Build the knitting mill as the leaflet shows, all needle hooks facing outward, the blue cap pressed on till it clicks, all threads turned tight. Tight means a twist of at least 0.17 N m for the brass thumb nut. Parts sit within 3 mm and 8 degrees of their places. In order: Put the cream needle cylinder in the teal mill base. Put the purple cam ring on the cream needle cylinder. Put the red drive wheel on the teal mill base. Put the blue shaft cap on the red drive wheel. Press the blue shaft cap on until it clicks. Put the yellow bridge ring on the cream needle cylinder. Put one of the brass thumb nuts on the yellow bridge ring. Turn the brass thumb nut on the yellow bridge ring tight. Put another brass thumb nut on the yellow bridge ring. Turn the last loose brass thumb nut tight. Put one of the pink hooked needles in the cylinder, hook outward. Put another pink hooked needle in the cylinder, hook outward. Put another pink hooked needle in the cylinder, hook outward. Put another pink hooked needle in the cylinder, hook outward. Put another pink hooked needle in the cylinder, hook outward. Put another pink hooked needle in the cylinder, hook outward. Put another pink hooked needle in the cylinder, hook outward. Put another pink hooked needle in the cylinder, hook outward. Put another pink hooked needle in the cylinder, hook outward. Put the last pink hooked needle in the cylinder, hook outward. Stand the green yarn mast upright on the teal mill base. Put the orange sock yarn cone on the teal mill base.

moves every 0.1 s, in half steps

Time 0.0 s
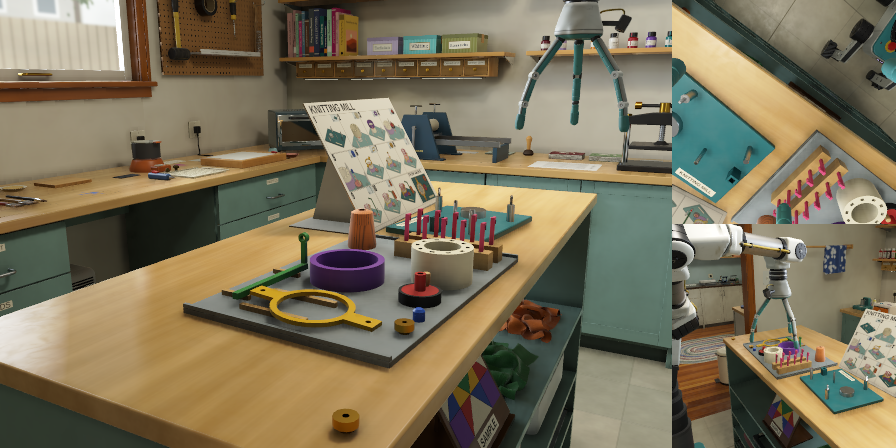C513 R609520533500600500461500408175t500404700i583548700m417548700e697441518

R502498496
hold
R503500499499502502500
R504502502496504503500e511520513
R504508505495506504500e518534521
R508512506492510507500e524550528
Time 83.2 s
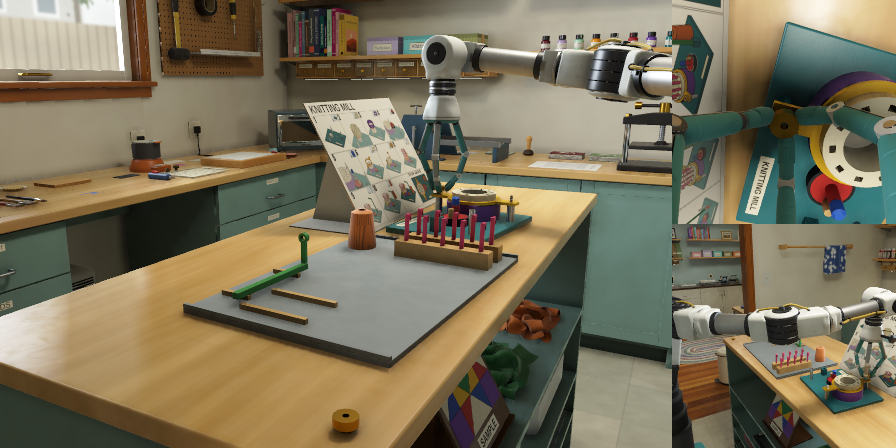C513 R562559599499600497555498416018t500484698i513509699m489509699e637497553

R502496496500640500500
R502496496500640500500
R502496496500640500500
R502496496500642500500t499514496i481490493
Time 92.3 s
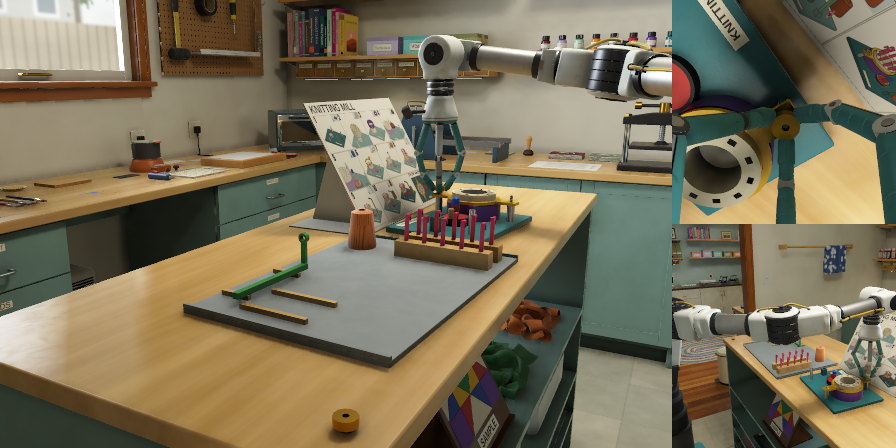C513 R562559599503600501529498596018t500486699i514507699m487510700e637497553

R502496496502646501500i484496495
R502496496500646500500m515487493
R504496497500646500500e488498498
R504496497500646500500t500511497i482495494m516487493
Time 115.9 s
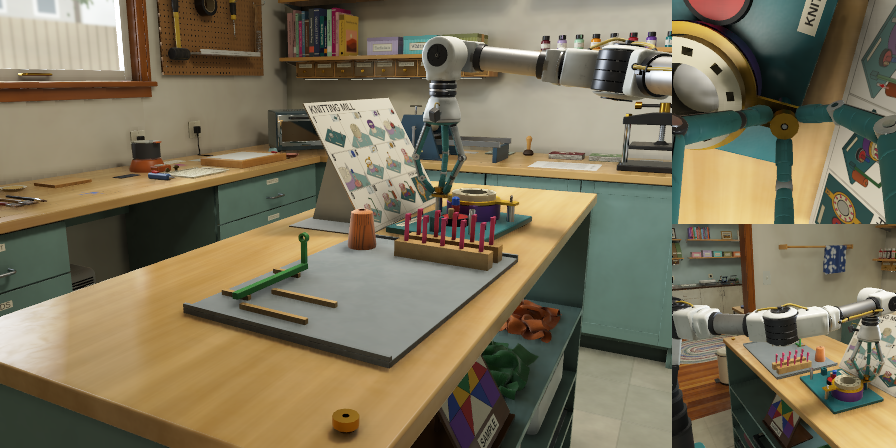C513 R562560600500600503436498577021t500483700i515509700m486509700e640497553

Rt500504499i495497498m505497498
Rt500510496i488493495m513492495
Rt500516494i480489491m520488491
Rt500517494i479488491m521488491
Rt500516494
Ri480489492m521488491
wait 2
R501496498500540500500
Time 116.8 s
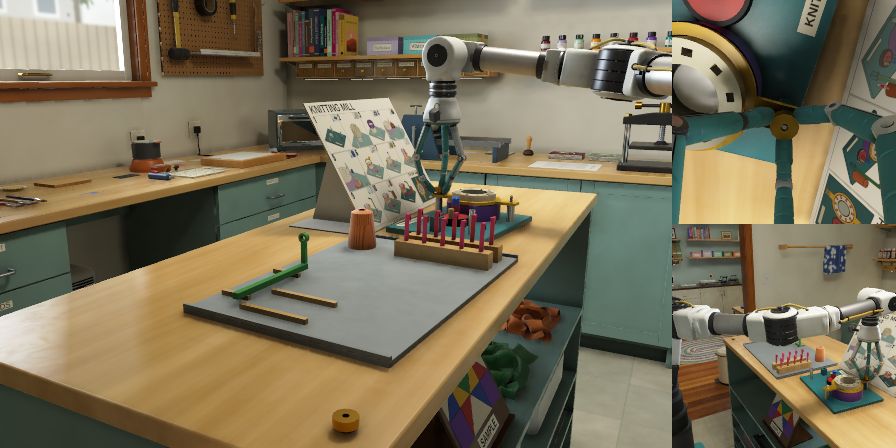C513 R562560600500600503436498577018t500485699i513508699m486508700e640497553

R501496498500580500500
R501496498500614500500
R501496498500624500500t500515495i478492492
R502496496500626500500
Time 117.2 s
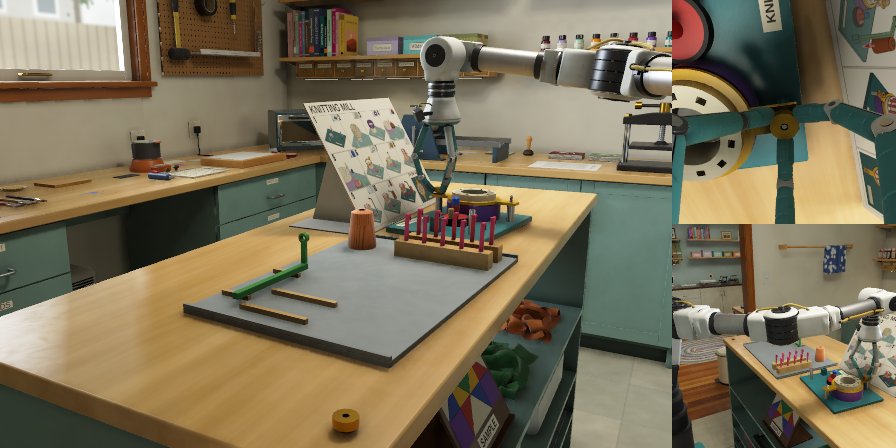C513 R562560600502600502482498598018t500485699i514506699m488509699e638497553

R502496496500626500500
R502496496500628500500m520486491
R501496498500628500500
R502496496500628500500
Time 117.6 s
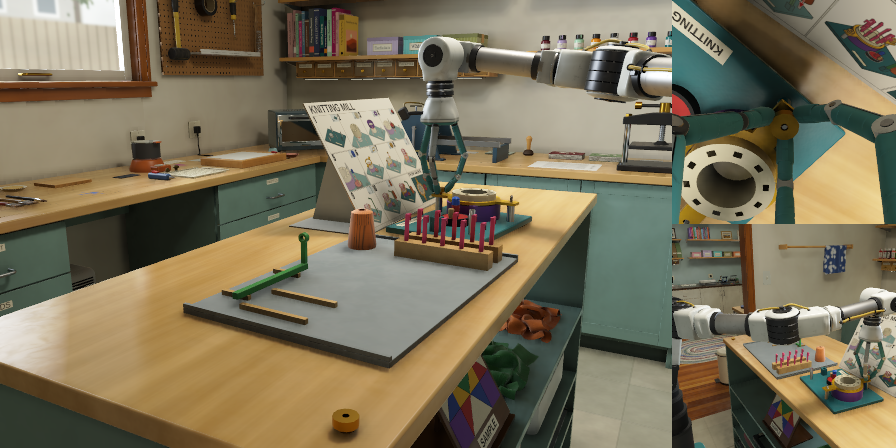C513 R562560600503600500552498586018t500485699i514507699m487508699e636497553

R504496497502628501500i477493492m520486491
R504496497502628501500e491496500
R504494497501626498500
R504494497500616500500
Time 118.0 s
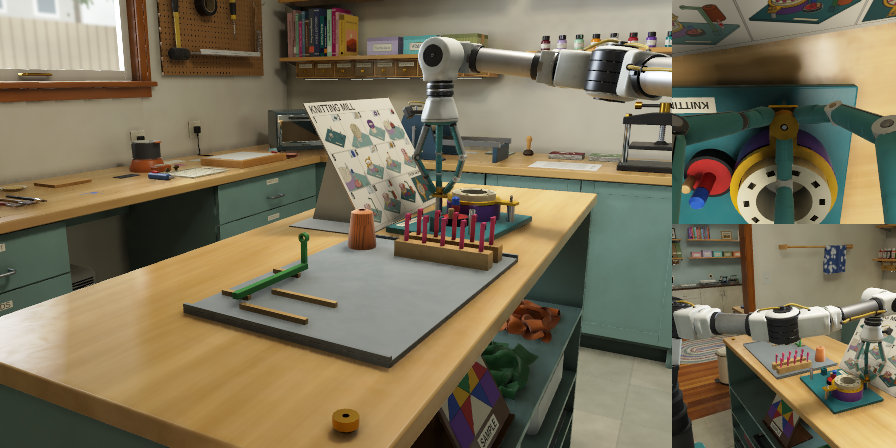C513 R562560600502600499595498531018t500485699i514508699m487508699e636497553

R502496496500604500500
R503496495500596500500
R503496495500592500500
R503496495500592500500
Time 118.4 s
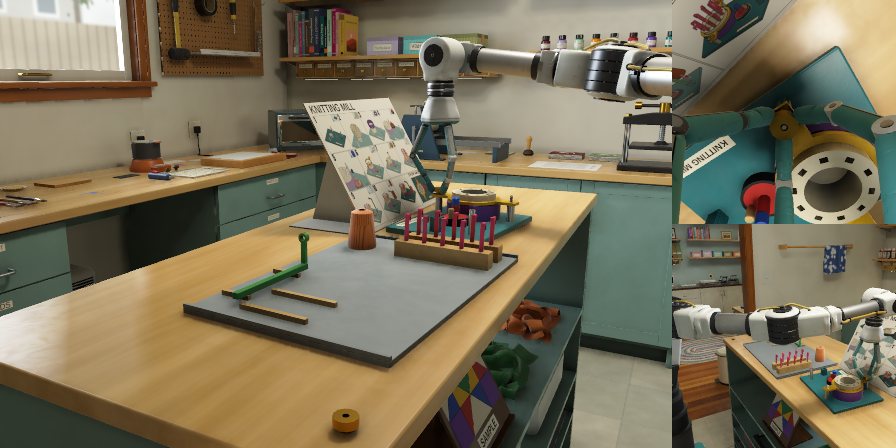C513 R562560600501600497597498474018t500485699i513508699m487508699e636497553

R503494495500590500500
R503494495500590500500
R503496495500590500500
R503496495500590500500
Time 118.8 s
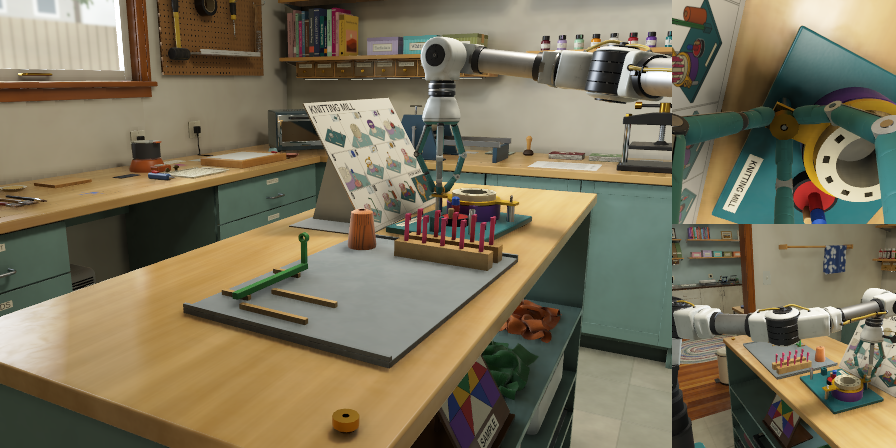C513 R562560600500600497576498435018t500485699i513508699m487508699e637497553

R503496495500592500500
R503496495500592500500
R503496495500592500500i477494491m520485490
R503494495500590500500
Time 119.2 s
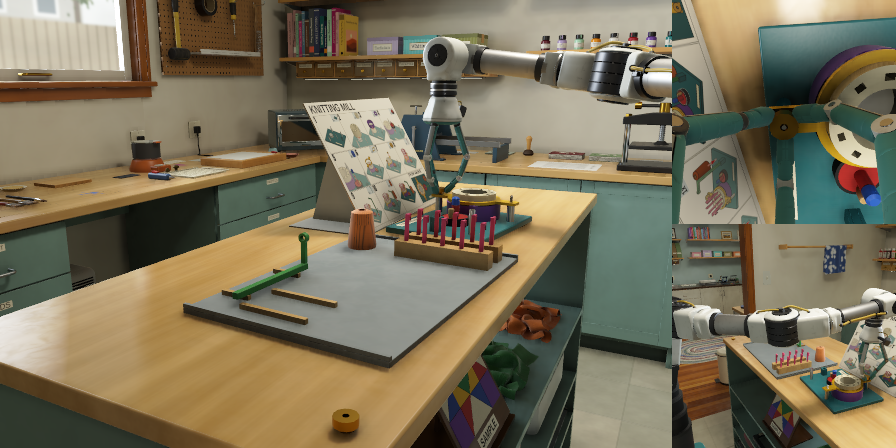C513 R562560600499600497528498404018t500485699i514506699m487509699e638498553

R503494495500590500500i476496491
R501496494500590500500
R500496496500588500500i475499492m518482491
R500496496500574500500i474500492m517480491
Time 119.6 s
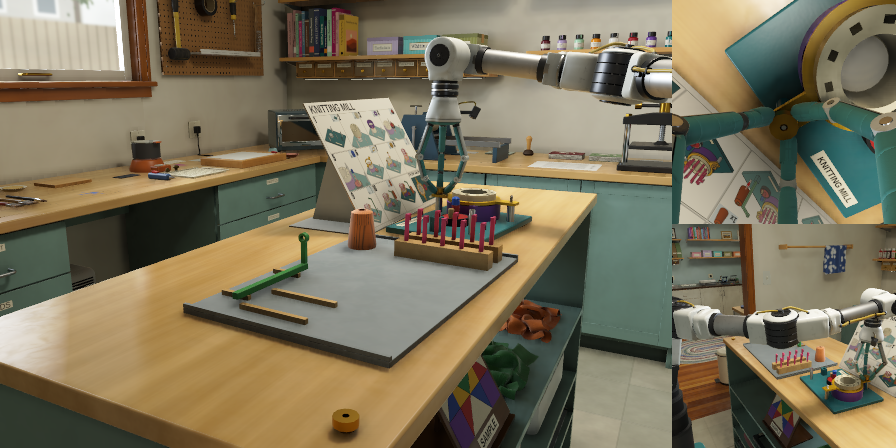C513 R562560600497600498478498402018t500485699i514506699m490511699e640498553

R502496496500556500500m515478491
R504494497500540500500i478493492m513478491
R504496497500534500500
R504496497500532500500
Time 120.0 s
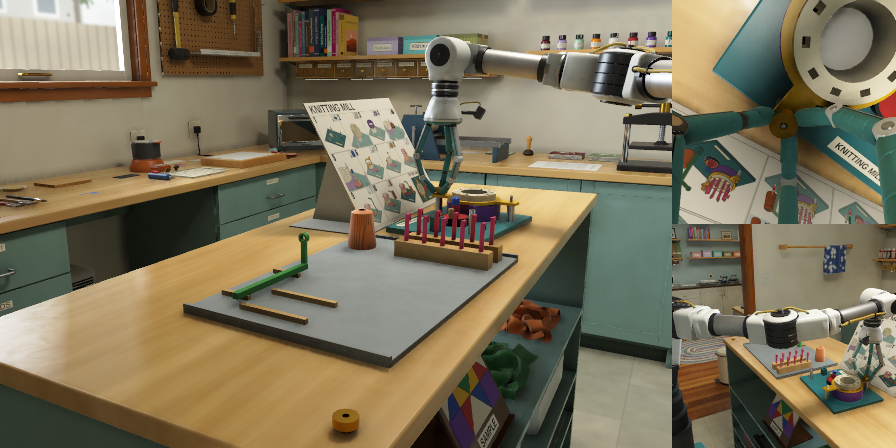C513 R562560600497600499452498412018t500484699i512509699m491511699e640499553

R502496496500496500500m512477491
hold
Ri479493492m511476491
hold
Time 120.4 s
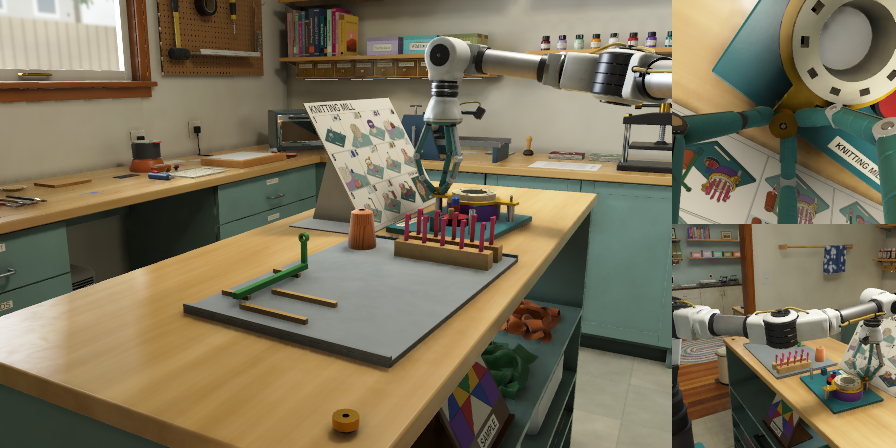C513 R562560600497600499454498411017t500484699i512509699m490510699e640499553

hold
Rt500511497i486494495m509484494
Rt500503499i496498499m502495499
Rt500499500i501500500m499500500
Rt500499500i501501500m499500500
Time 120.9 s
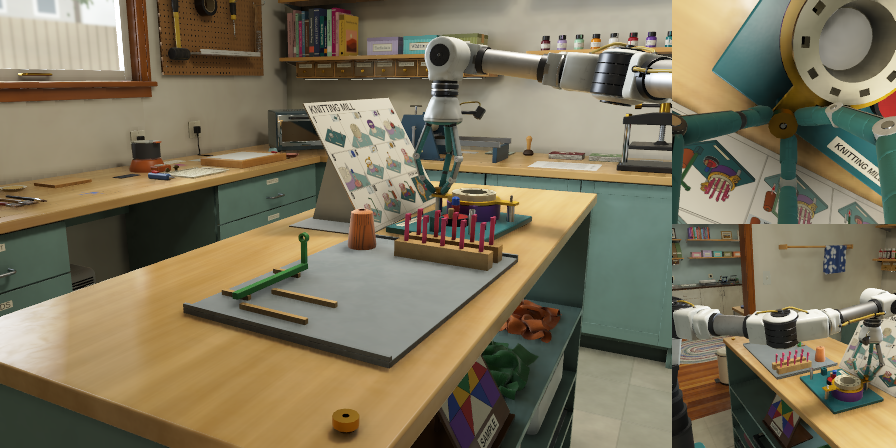C513 R562560600497600499454498411020t500482699i513509699m490511699e640499553

Rt500498500i501502500m498500500
Rt500498500i501502500m498500500
Rt500497500i503502500m497501500
Rt500499500i502501500m497501500
Rt500499500i502501500m497501500
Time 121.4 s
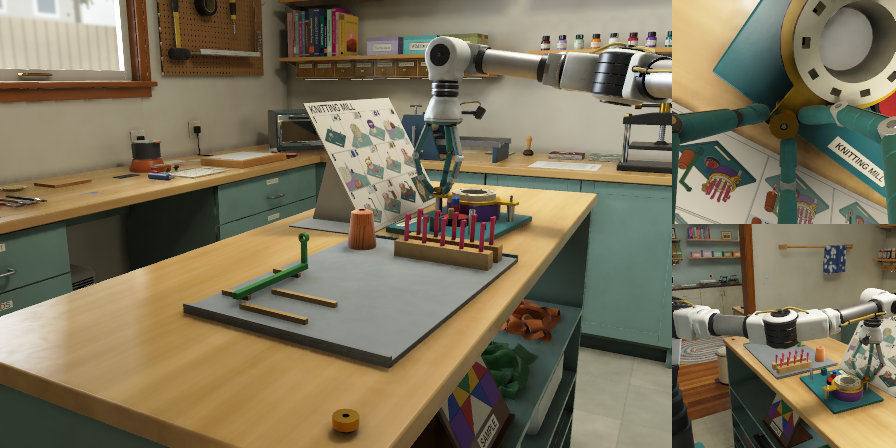C513 R562560600497600499454498411027t500479699i516512699m486513699e640499553

Ri502500500m496500500
R502492496t500497500i504500500m495500500
R502478496t500496500i505501500m495500500
R500460487500496500500m496500500
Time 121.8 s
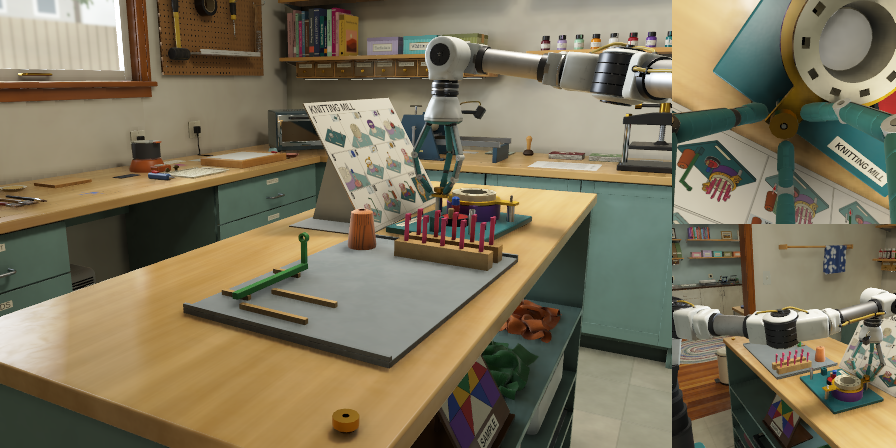C513 R562560600497600499454498411032t500477699i519512699m481513699e640498553

R490444454502490501500
R481440416502484501500i501500500
R472452377502478501500
R467468355500472500500
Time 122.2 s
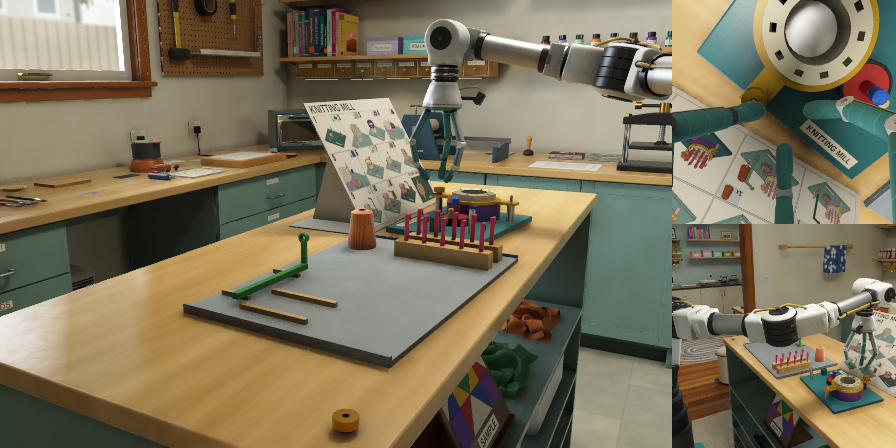C513 R559551590497600500460498408038t500475699i522513699m478513699e642496553

R465484342500468500500
R462494338500466500500
R463496337500462500500e483502498
R462498338499460497500e469498495
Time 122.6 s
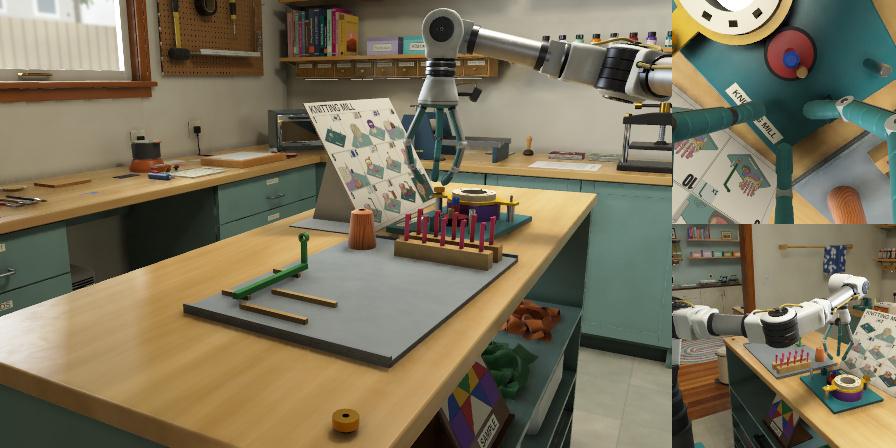C513 R553550564497600500478499402038t500475699i522513699m478513699e641497553

R462498338499458497500
R464496339498456499500
R464496339500454500500
R464496339500452500500
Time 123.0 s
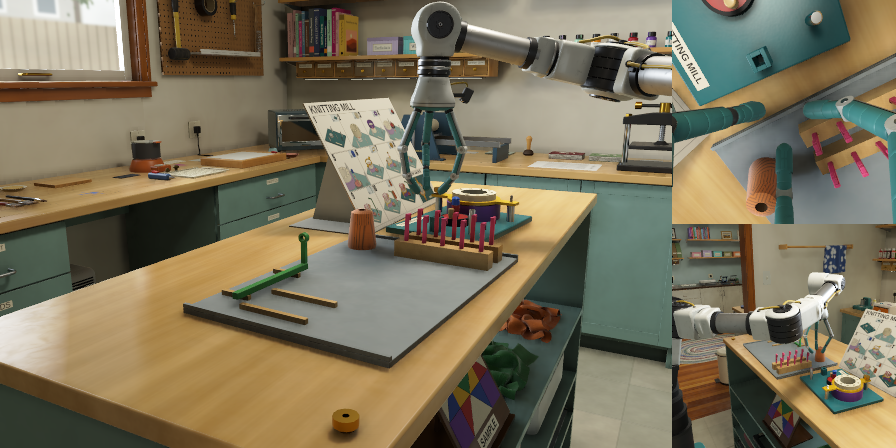C513 R546550538498600500503500400038t500475699i522513699m478513699e634496552

R464498339500452500500
R462498338500450500500
R464498339500450500500e415496469
R464498339500448500500e409492462
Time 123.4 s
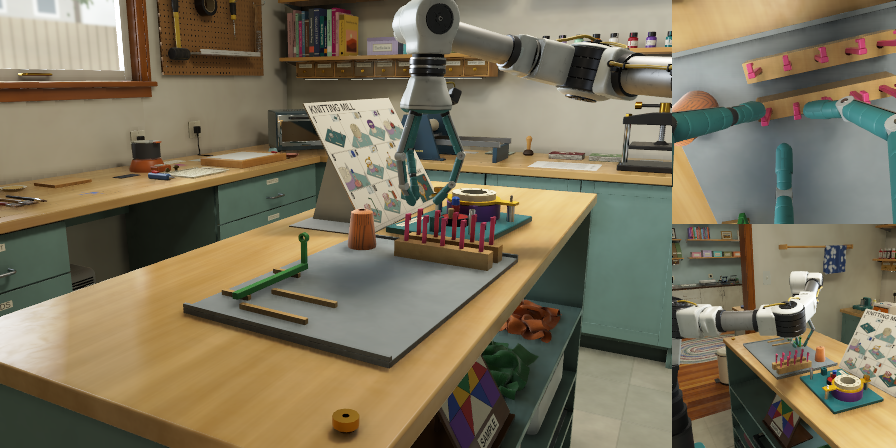C513 R540550512498600500530501405038t500475699i522513699m478513699e620496548

R464498339500448500500
R462498338500448500500
R462498338500448500500
R462498338500448500500
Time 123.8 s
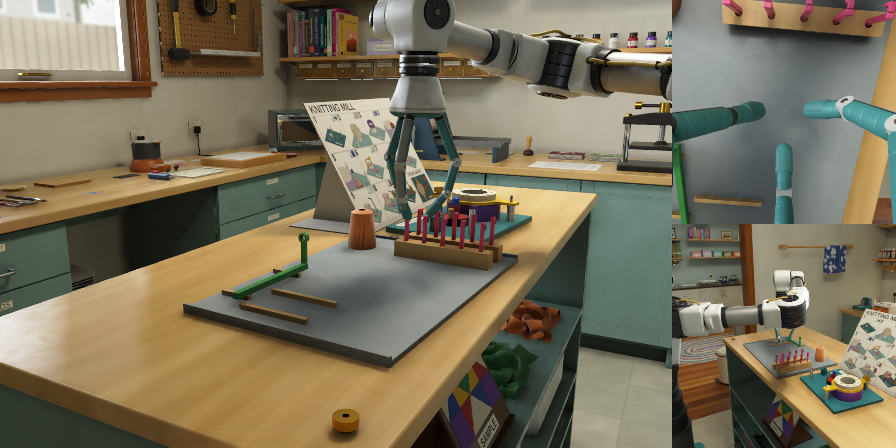C513 R533550486498600500557501418038t500475699i522513699m478513699e603495539

R463496341500446500500
R464496339500448500500
R464498339500448500500
R464498339500450500500
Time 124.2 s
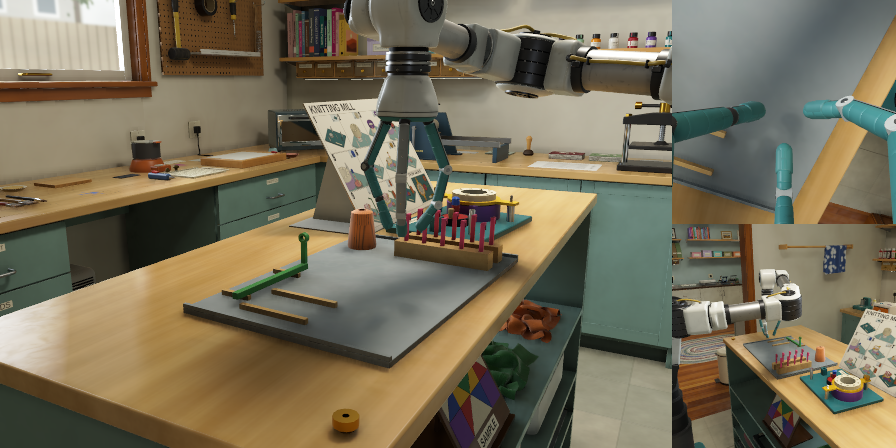C513 R528549464499600500576501436038t500475699i522513699m478513699e585494525

R463498341500450500500
R463498341500452500500
R464498339500452500500
R464498339499454502500
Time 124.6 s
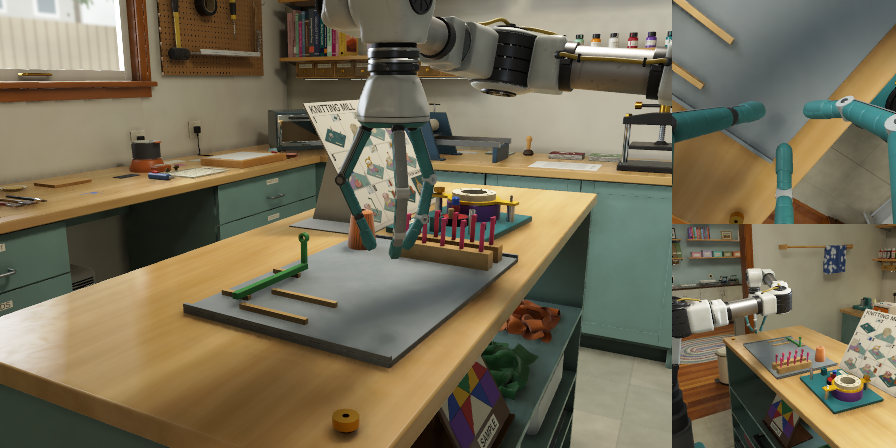C513 R520550435500600500593500463038t500475699i522513699m478513699e571493506

R464498339499456502500
R463498341499458502500
R463500341500460500500
R463506341499462502500
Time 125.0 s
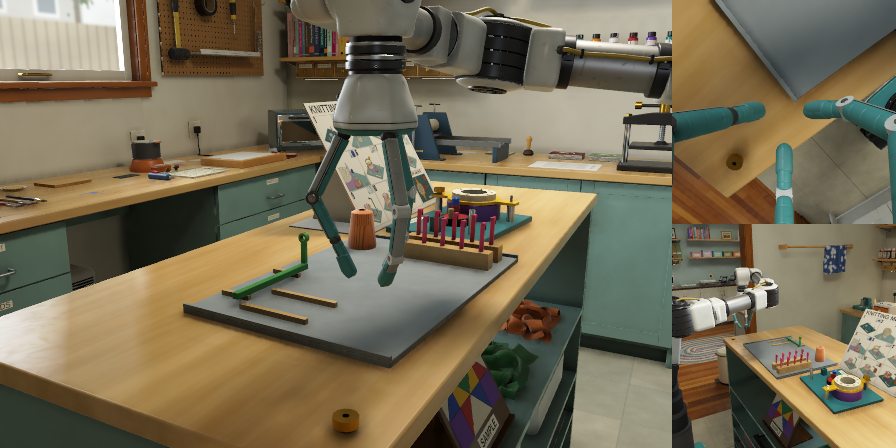C513 R514550409500600500599500487038t500475699i522513699m478513699e561491483

R466524345499466502500
R468546357499468502500
R475576388499472502500
R483594421499478502500
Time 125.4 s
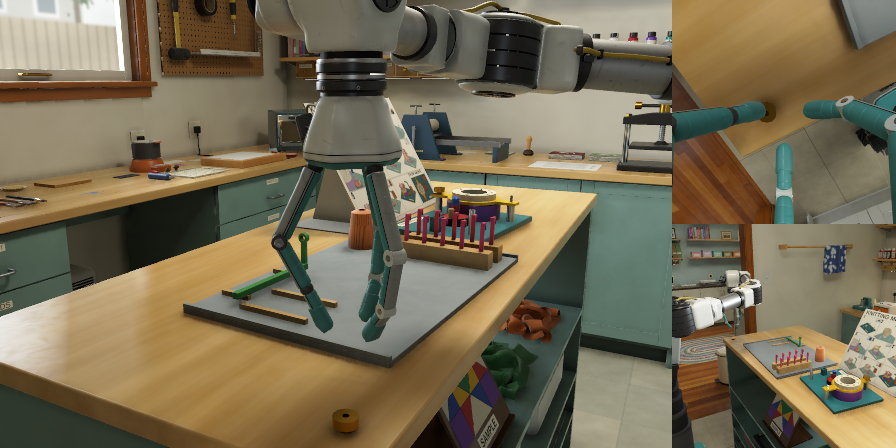C513 R508556385501600500600499505038t500475699i522513699m478513699e558493458

R493586458499484502500
R499560481
R501530494
R502512501
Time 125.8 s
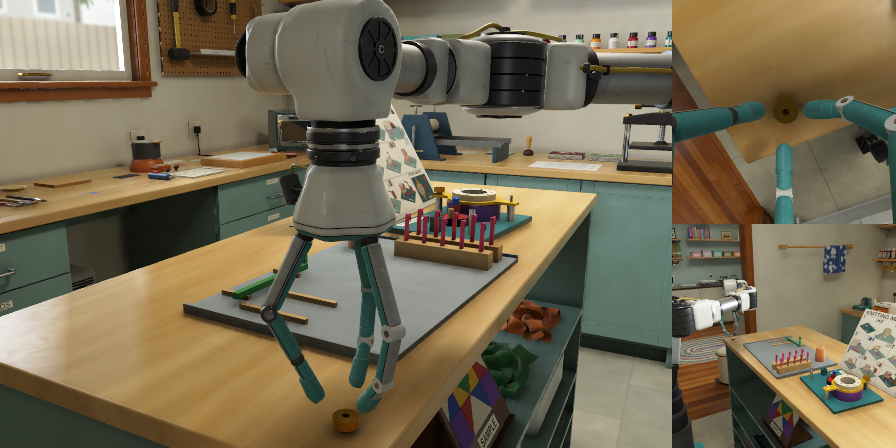C513 R507568380500600500599500513038t500475699i522513699m478513699e558499453

hold
hold
hold
hold
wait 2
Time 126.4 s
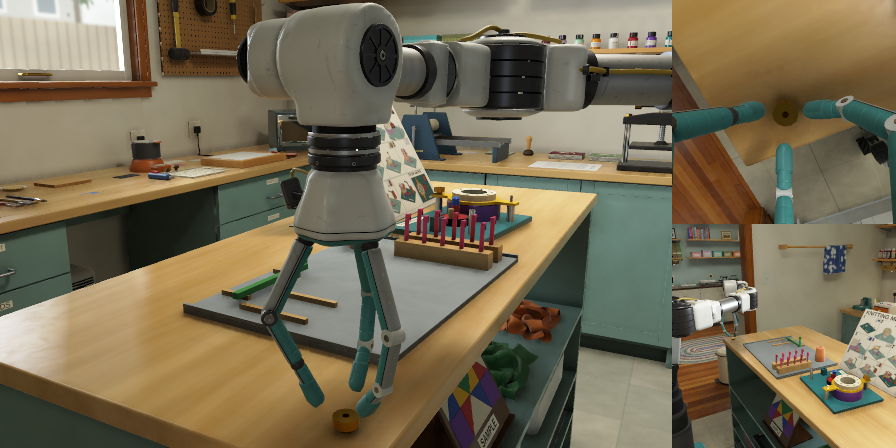C513 R507568380500600499599500512038t500475699i522513699m478513699e558500454

R504498502
hold
R504500502
hold
hold
